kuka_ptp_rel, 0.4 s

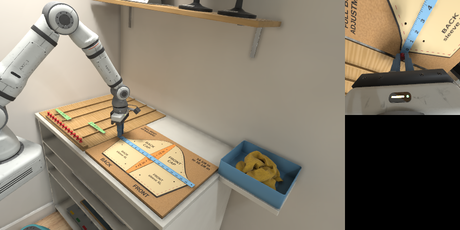R joints 31 36 114 0 30 49, 477 -248 44, 0 0 -100, -98 -18 0, 12. Torso joints 516. Base. Camera -355 -787 665, 85 28 -45, 36 -93 10

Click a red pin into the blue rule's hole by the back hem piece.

PTP_REL {A1 -0.03, A2 -0.05, A3 -0.14, A4 0.00, A5 0.17, A6 0.03}
GRIP(0.0)
